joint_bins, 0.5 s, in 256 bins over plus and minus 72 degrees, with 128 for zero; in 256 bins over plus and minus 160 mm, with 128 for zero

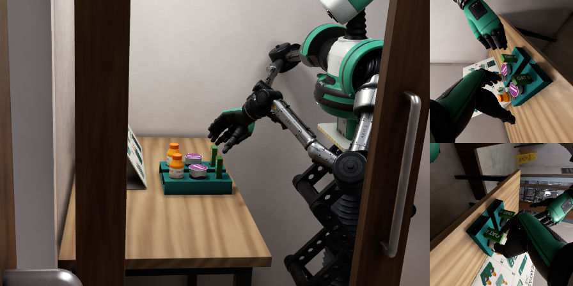R joints 53 74 -81 142 24 -38 -23, 378 -117 118, 73 -9 -68, -4 99 -17, 10, tips 15 28 124, 15 63 126, 7 44 74, -10 40 66, -22 39 60. L joints 22 36 -36 133 35 -71 -41, 424 53 160, 60 11 -79, -11 99 5, 93, tips 15 7 125, 21 -101 125, 4 -101 125, -12 -102 122, -28 -101 104. Torso joints 298. Base. Camera 702 1785 699, -14 -95 -29, -99 13 6

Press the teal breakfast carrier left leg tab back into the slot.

124 119 121 112 114 137 133 18 128 126 128 128 127 127 128 128 128 127 127 128 129 128 128 108 129 111 122 98 154 125 249 128 128 128 128 128 128 128 128 128 128 128 128 128 128 128 127 128 128 128
